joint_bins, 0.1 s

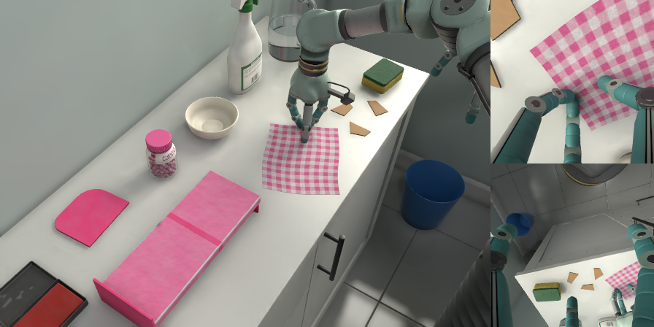R joints 103 1 -87 87 -116 115 139, 444 83 975, 0 0 -100, 0 100 0, 142, tips 0 -82 147, 71 41 147, -71 41 147. L joints 104 -8 129 70 38 74 93, 575 365 814, -5 2 -100, -95 32 5, 23, tips 0 45 146, 5 -3 146, -8 -3 146. Torso joints 278. Camera -219 665 1593, 66 -13 -74, -20 -98 0

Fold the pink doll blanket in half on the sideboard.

128 128 128 128 128 128 128 255 128 128 128 128 128 128 128 128 128 128 128 128 128 128 128 128 38 128 123 128 128 129 128 128 128 128 128
